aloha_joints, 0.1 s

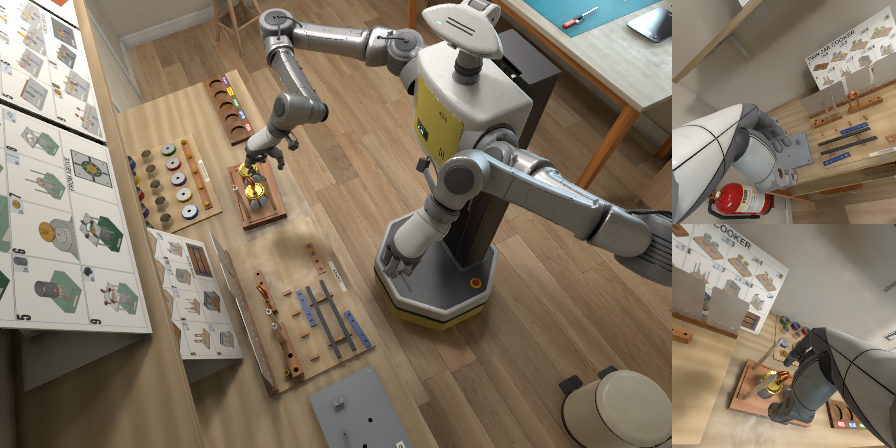R joints 83 59 -73 132 59 -98 108, 590 -150 1081, 0 0 -100, 95 -32 0, 41, tips 12 13 134, 16 92 135, 7 47 80, -11 43 71. L joints 47 115 -8 144 99 -82 75, 426 362 1254, 0 0 -100, -96 -26 0, 35, tips 14 -25 134, 26 -77 136, 7 -77 135, -11 -43 71. Torso joints 726. Base. Camera 657 691 2061, -15 -50 -85, -91 41 -8
[0.812, 2.002, -0.140, 2.516, 1.736, -1.425, 1.308, 0.34, 0.014, -0.025, 0.134, 0.026, -0.077, 0.136, 0.007, -0.077, 0.135, -0.011, -0.043, 0.071, 1.450, 1.028, -1.277, 2.310, 1.033, -1.705, 1.890, 0.39, 0.012, 0.013, 0.134, 0.016, 0.092, 0.135, 0.007, 0.047, 0.080, -0.011, 0.043, 0.071, 0.726, 0.000, 0.000, 0.000]

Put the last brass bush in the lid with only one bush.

[0.813, 2.003, -0.141, 2.516, 1.737, -1.424, 1.308, 0.34, 0.014, -0.025, 0.134, 0.026, -0.076, 0.136, 0.007, -0.077, 0.135, -0.011, -0.043, 0.071, 1.449, 1.028, -1.278, 2.310, 1.033, -1.705, 1.890, 0.36, 0.013, 0.015, 0.134, 0.016, 0.088, 0.135, 0.006, 0.047, 0.080, -0.011, 0.044, 0.071, 0.726, 0.000, 0.000, -0.001]
